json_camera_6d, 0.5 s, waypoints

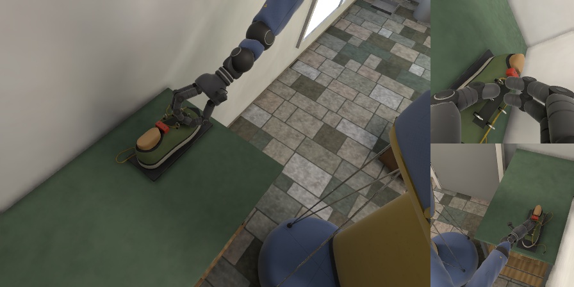R -110 -75 839, -72 68 11, -59 -53 -61, 6, tips 0 -15 158, 15 14 160, -15 14 160. Base. Camera 792, 5 -54 -84
{"arm": {"position": [-0.110, -0.075, 0.839], "rotation": [0.358, 0.504, -0.786, -0.590, -0.530, -0.609], "gripper": 0.006, "thumb": [0.000, -0.015, 0.158], "index": [0.015, 0.014, 0.160], "middle": [-0.015, 0.014, 0.160]}, "base": [0.000, 0.000, 0.000]}

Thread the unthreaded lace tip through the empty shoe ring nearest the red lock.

{"arm": {"position": [-0.115, -0.054, 0.843], "rotation": [0.352, 0.497, -0.793, -0.592, -0.538, -0.600], "gripper": 0.007, "thumb": [0.000, -0.015, 0.158], "index": [0.015, 0.014, 0.160], "middle": [-0.015, 0.014, 0.160]}, "base": [0.000, 0.000, 0.000]}
